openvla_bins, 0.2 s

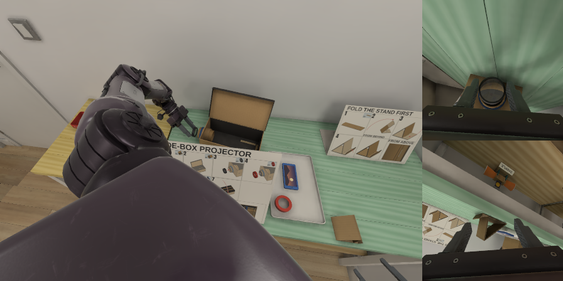R 508 408 571, -6 -36 93, -86 50 13, 76. L -99 -48 893, 62 70 36, 33 -64 69, 49. Base. Head 54 54. Camera 1498, 0 -59 -81

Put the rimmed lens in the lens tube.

128 128 128 128 128 128 177 130 129 128 128 128 127 104 128 128 128 128 128
